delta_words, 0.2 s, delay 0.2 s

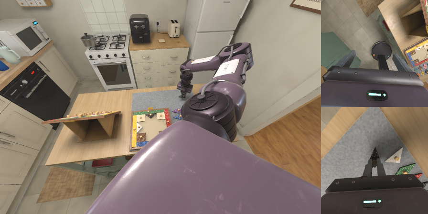R 194 644 624, 10 98 14, 88 -2 -48, 13. L -504 266 -16, 0 100 0, 55 0 84, 110. Base. Head -57 52. Camera 718, 0 79 61, 100 0 0

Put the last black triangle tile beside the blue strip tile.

R left 72 up 8 near 46 ccw 29 close 4 L left 1 tipaway 0 B500500500
